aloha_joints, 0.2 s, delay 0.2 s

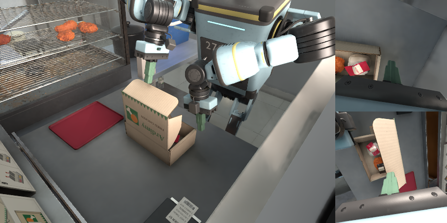R joints 128 17 -101 87 -84 79 -20, 548 -43 281, 28 4 -96, 96 -1 28, 0. L joints 125 20 -123 103 -85 74 -103, 459 136 116, 6 24 -97, 1 97 24, 0. Torso joints 475. Base. Camera 979 409 630, -60 -51 -61, -66 75 3
[2.187, 0.351, -2.141, 1.798, -1.479, 1.291, -1.806, 0.00, 2.238, 0.303, -1.759, 1.519, -1.473, 1.377, -0.356, 0.00, 0.475, 0.000, 0.000, 0.000]

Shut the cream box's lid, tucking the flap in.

[2.209, 0.347, -2.219, 1.640, -1.321, 1.557, -2.080, 0.00, 2.199, 0.194, -1.721, 1.196, -1.355, 1.471, -0.577, 0.00, 0.475, 0.000, 0.000, 0.000]
